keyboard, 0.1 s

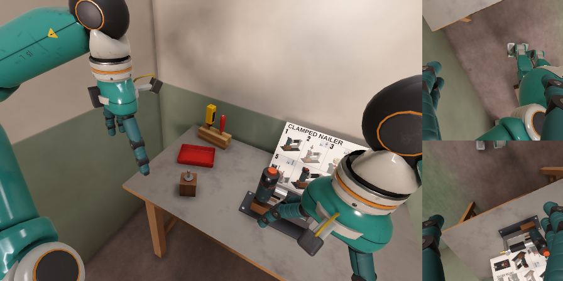R 170 305 136, 0 100 0, -62 0 78, 126, tips 0 -75 146, 12 74 147, -12 74 147. L -146 276 323, 0 100 0, 62 0 -79, 126, tips 0 75 145, 12 -74 147, -12 -74 147. Base. Camera 754, 5 61 79, 100 -8 0

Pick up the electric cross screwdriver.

B 4 9 -0.4
